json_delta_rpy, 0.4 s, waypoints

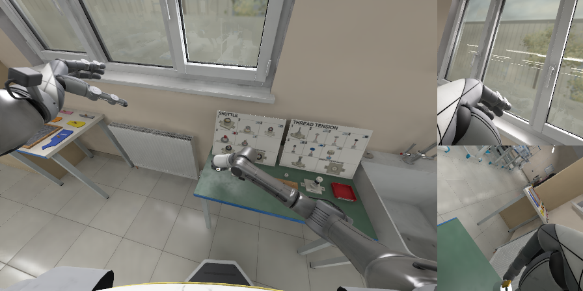R 605 35 878, 33 12 -94, 4 99 14, 10, tips 15 30 134, 18 64 136, 7 47 72, -11 45 63. L 495 306 1395, 77 -44 -47, -63 -66 -41, 104, tips 9 10 133, 25 -112 135, 6 -113 135, -11 -113 131. Base. Camera 134 6 1556, 69 4 -72, 5 -100 0

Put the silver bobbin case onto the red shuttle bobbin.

{"right": {"position": {"x": 34.8, "y": -83.7, "z": 11.8}, "rotation": {"roll": -4.2, "pitch": -0.7, "yaw": 4.3}, "grip": 0.00, "thumb": {"thumb_x": 1.0, "thumb_y": 9.9, "thumb_z": -2.4}, "index": {"index_x": 1.3, "index_y": -9.8, "index_z": -3.0}, "middle": {"middle_x": 0.0, "middle_y": 0.0, "middle_z": -3.6}, "ring": {"ring_x": 0.0, "ring_y": 0.4, "ring_z": -1.8}}, "left": {"position": {"x": 0.1, "y": 0.2, "z": -0.1}, "rotation": {"roll": 0.1, "pitch": 0.0, "yaw": 0.1}}}
